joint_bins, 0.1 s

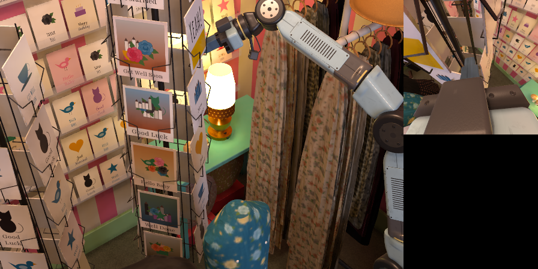R joints 3 11 20 60 42 62 -49, 787 288 1569, 44 79 -43, 87 -49 0, 0. Camera -247 1031 2389, 61 -44 -66, -60 -80 -2

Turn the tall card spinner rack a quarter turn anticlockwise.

128 131 128 123 128 131 127 0
